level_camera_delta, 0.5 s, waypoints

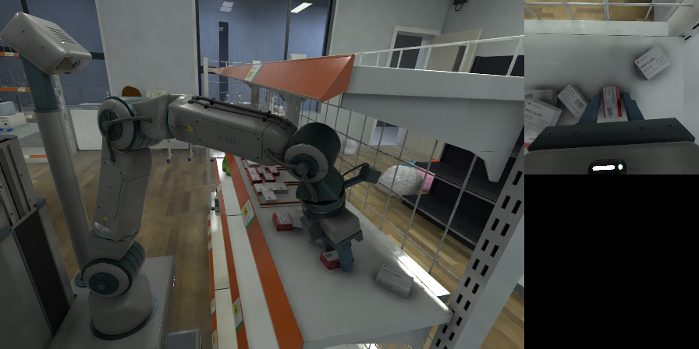R 160 309 377, 36 92 13, 34 0 -94, 42. Base. Camera 1280, 2 38 93, 100 -5 0

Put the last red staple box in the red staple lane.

R499495499500500500480 B500500500
